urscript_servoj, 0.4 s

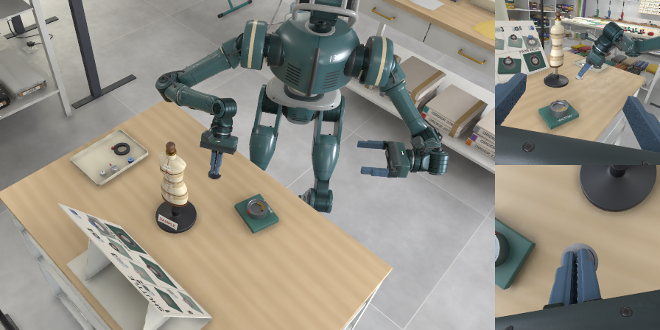R joints 38 58 -36 128 -131 95 56, 449 -274 112, 47 -5 -88, -12 -99 -1, 3. L joints 36 40 -11 97 -55 78 -62, 466 164 286, 3 -100 -7, -99 -2 -13, 110. Torso joints 301. Base. Camera 1412 -119 1242, -66 -4 -75, -13 99 7
servoj([0.6590, 1.0044, -0.6230, 2.2326, -2.2894, 1.6566, 0.9845]) # right
rq_move(247) # right
servoj([0.6367, 0.7040, -0.1956, 1.6934, -0.9520, 1.3581, -1.0800]) # left
rq_move(0) # left
set_torso([0.301])
set_base([0.000, 0.000, 0.0000])

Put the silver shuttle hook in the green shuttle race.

servoj([1.0173, 0.6334, -1.0041, 2.0156, -2.4171, 1.9110, 1.4423]) # right
rq_move(255) # right
servoj([0.6344, 0.7035, -0.1952, 1.6927, -0.9519, 1.3586, -1.0823]) # left
set_base([0.000, 0.000, -0.0001])
